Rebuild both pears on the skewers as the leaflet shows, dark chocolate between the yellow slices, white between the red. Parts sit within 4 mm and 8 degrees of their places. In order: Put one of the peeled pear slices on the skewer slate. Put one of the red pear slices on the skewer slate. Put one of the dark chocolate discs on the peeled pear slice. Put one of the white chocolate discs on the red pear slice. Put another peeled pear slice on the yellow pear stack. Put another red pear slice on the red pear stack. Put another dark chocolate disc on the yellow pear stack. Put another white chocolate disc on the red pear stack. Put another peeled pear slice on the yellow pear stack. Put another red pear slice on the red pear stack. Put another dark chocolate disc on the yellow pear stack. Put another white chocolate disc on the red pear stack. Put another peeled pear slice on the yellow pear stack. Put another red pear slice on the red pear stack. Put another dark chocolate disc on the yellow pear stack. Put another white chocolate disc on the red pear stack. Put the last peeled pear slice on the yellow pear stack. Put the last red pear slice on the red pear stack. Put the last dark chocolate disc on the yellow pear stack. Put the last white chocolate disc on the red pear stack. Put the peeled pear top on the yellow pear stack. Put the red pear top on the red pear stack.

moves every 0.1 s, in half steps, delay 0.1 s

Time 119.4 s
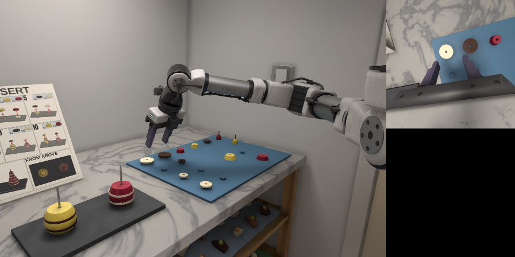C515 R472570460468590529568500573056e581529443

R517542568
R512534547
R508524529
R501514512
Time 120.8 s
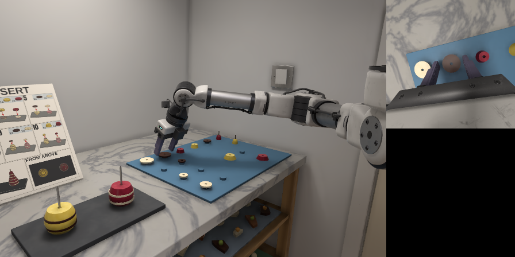C515 R476582476468590530568500573056e583535443

hold
hold
R500500500500500500485
hold
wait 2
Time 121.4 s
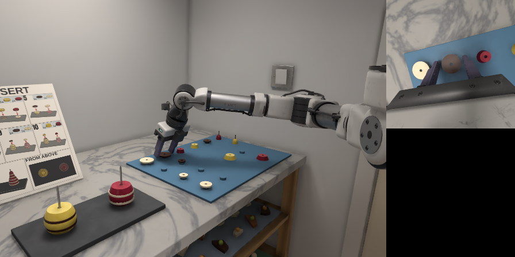C515 R476583476468590530568500573056e583536443

hold
hold
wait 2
R500484498
R497468492
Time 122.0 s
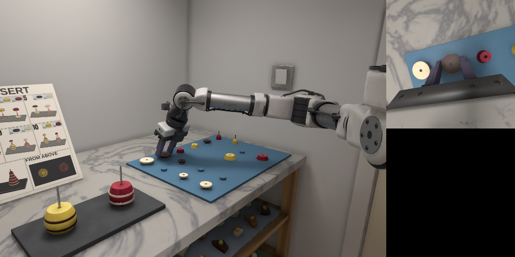C515 R476583476468590530568500573043e583536443

R486454469
R477454440
R467456415
R462462403
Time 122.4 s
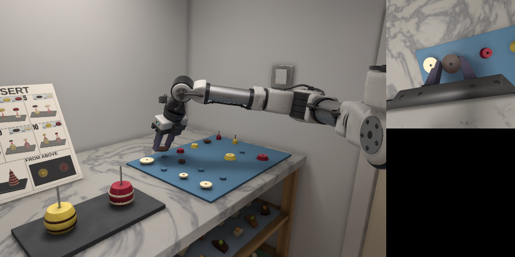C515 R473575470468590530568500573043e582532443

R458466396
R458470396500500500500
R458472396e448486494
R456476394e442490491
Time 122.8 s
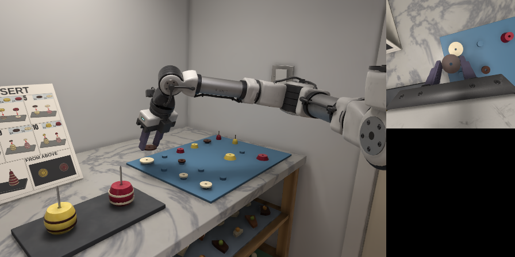C515 R465568449468590530568500573043e573527442

R456478394
R456478394
R458478394
R458480392
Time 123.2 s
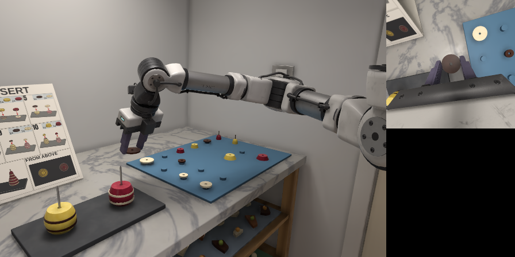C515 R456563425468590530568500573043e557523438

R456482392
R456484392
R456484392
R458486394
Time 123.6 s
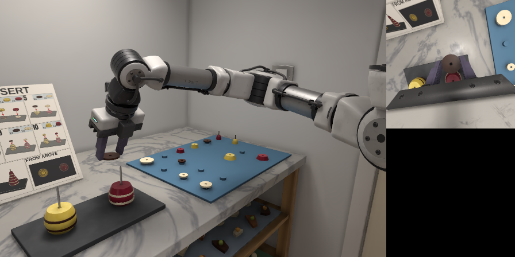C515 R449560405468590530568500573043e544520433

R458488394
R458490396
R461492407
R470498421
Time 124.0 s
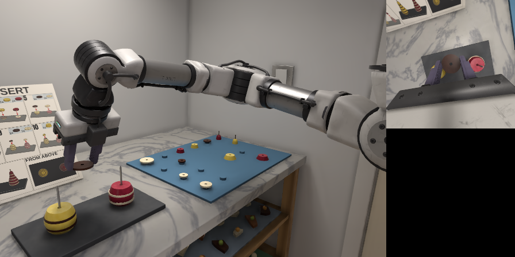C515 R440557383468590530568500573043e528516423

R478504444
R485508465e476510478
R493506483
R498502494
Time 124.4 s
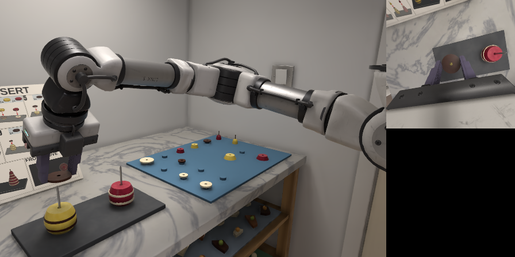C515 R435557371468590530568500573043e520516415

hold
hold
hold
R500508498
R500518498
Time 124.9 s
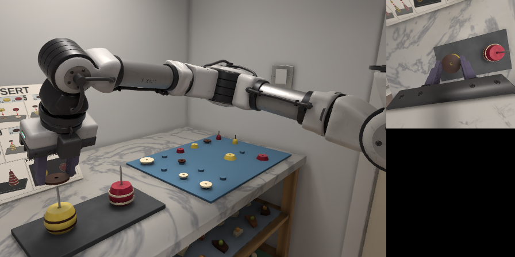C515 R435557370468590530568500573043e519517414

R500524498
R500528500
R500538500
R500550500
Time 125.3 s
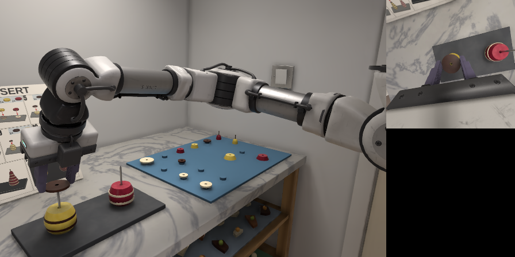C515 R435562370468590530568500573043e519519414

R500546500
R500534500
R500520500
R500510500500500500513
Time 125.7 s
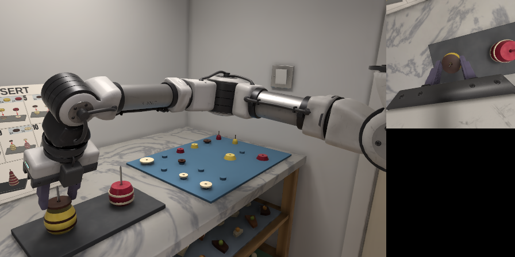C515 R435571370468590530568500573043e519524415

hold
R500500500
hold
hold
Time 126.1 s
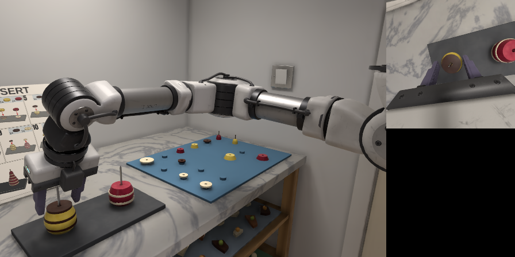C515 R435572370468590530568500573056e519524415

hold
R500484500
R500464502
R501436508
R507418519
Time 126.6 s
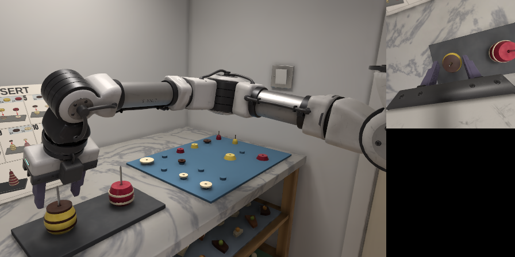C515 R435567370468590530568500573056e519522415

R514418547
R522434574
R531460595
R534480603
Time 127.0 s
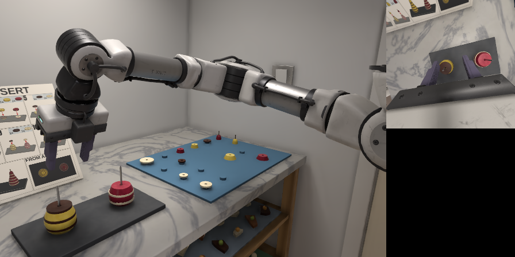C515 R439551384468590530568500573056e528514422

R534498607
R532508607e567520545
R534516607
R534522607
